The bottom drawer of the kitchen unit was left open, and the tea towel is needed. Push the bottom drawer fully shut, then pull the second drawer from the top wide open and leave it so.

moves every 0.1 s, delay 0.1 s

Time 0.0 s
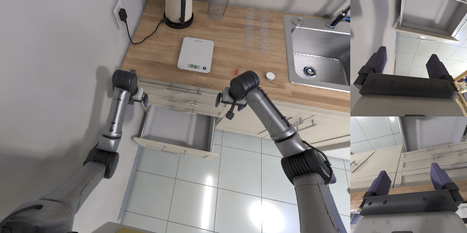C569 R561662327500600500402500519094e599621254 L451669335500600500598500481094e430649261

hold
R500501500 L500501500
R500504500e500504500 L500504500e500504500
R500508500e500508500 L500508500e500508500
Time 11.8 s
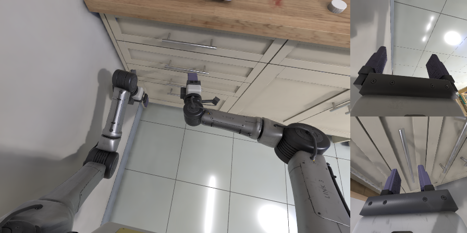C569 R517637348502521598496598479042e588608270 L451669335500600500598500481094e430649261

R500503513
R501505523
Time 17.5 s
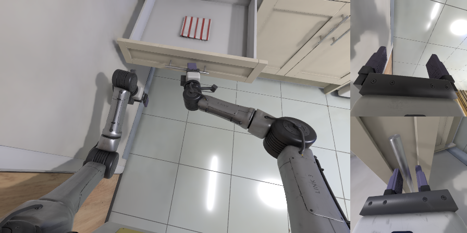C568 R517640363502521598496598479046e581607274 L451669335500600500598500481094e430649261

R499494467500500500540
R499491456500500500540e521502490
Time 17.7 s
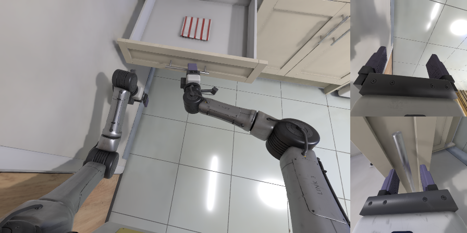C568 R517639358502521598496598480059e584608272 L451669335500600500598500481094e430649261

R500490450500500500535e521502489
R499489450e519502489
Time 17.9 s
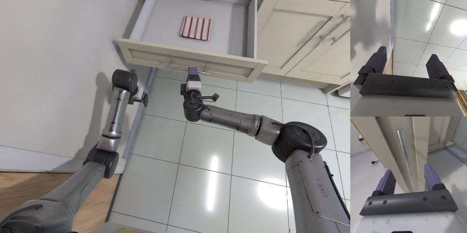C569 R517637347502521598496598479077e589608270 L451669335500600500598500481094e430649261

R499492458
R499493469
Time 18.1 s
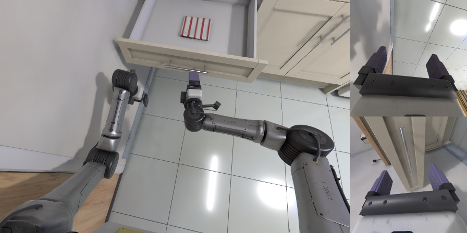C569 R517635338502521598496598479094e592609268 L451669335500600500598500481094e430649261

R499496483
R499499493
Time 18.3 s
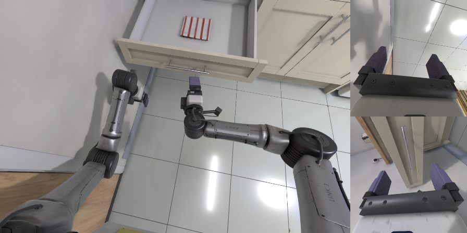C569 R516634333502521598496598479094e593610267 L451669335500600500598500481094e430649261

hold
hold
